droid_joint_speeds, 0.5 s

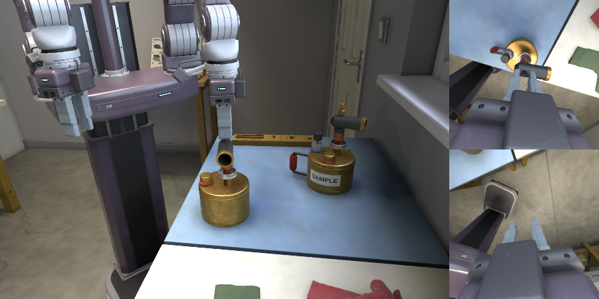R joints 5 -14 40 114 0 40 -39, 326 -211 273, 1 0 -100, 57 -82 0, 30. L joints -18 24 26 85 0 46 70, 466 57 230, 0 0 -100, 79 -62 0, 20. Torso joints 795. Base. Camera 997 -320 486, -74 52 -42, 59 80 -5

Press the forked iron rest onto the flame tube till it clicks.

[0.00, 0.00, 0.00, 0.00, 0.00, 0.00, 0.00, 0.68, 0.33, -0.25, 0.11, 0.29, -0.01, -0.14, -0.29, 0.74, 0.000, 0.000, 0.000, 0.000]
